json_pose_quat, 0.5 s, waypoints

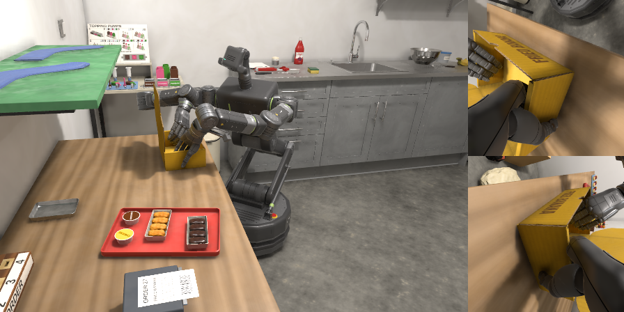R 541 -165 31, 44 -46 -77, 62 78 -11, 9, tips 17 49 121, 20 74 125, 4 72 125, -13 69 121, -28 88 110. L 719 3 25, 55 -30 -78, 79 49 37, 7, tips 21 -40 124, 21 -64 125, 4 -60 125, -12 -56 121, -27 -59 109. Base. Camera 1689 670 595, -82 -38 -42, -43 90 2
{"right": {"position": [0.541, -0.165, 0.031], "rotation": [0.299, 0.292, 0.894, -0.160], "gripper": 0.009, "thumb": [0.017, 0.049, 0.121], "index": [0.020, 0.074, 0.125], "middle": [0.004, 0.072, 0.125], "ring": [-0.013, 0.069, 0.121], "little": [-0.028, 0.088, 0.110]}, "left": {"position": [0.719, 0.003, 0.025], "rotation": [0.330, 0.503, 0.798, 0.021], "gripper": 0.007, "thumb": [0.021, -0.040, 0.124], "index": [0.021, -0.064, 0.125], "middle": [0.004, -0.060, 0.125], "ring": [-0.012, -0.056, 0.121], "little": [-0.027, -0.059, 0.109]}, "base": [0.000, 0.000, 0.000]}

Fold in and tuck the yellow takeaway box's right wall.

{"right": {"position": [0.521, -0.134, 0.098], "rotation": [0.287, 0.334, 0.886, -0.147], "gripper": 0.049, "thumb": [0.015, 0.017, 0.123], "index": [0.021, 0.080, 0.125], "middle": [0.004, 0.077, 0.125], "ring": [-0.013, 0.075, 0.121], "little": [-0.028, 0.096, 0.106]}, "left": {"position": [0.695, 0.024, 0.096], "rotation": [0.309, 0.483, 0.819, 0.010], "gripper": 0.046, "thumb": [0.015, -0.016, 0.123], "index": [0.021, -0.080, 0.126], "middle": [0.004, -0.072, 0.125], "ring": [-0.012, -0.073, 0.122], "little": [-0.028, -0.074, 0.109]}, "base": [0.000, 0.000, 0.001]}
